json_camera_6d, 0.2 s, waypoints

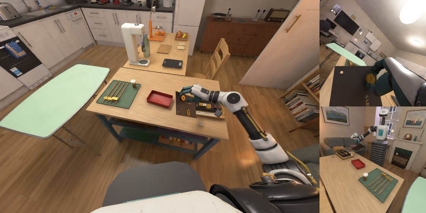R 137 -52 610, -60 20 77, -65 -69 -32, 24, tips 16 26 124, 24 65 125, 7 64 125, -10 42 56, -22 42 51. Base. Head -8 49. Camera 1425, 0 -62 -78
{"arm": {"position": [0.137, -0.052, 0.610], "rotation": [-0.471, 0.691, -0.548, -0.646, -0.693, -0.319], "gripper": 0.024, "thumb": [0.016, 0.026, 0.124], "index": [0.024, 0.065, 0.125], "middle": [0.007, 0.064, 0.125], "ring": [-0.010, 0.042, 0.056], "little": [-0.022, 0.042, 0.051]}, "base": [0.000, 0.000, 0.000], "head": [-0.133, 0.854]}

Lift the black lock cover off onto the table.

{"arm": {"position": [0.108, -0.035, 0.611], "rotation": [-0.431, 0.706, -0.561, -0.661, -0.671, -0.336], "gripper": 0.009, "thumb": [0.019, 0.058, 0.112], "index": [0.022, 0.049, 0.120], "middle": [0.006, 0.051, 0.119], "ring": [-0.011, 0.043, 0.056], "little": [-0.021, 0.041, 0.052]}, "base": [0.000, 0.000, 0.000], "head": [-0.134, 0.854]}
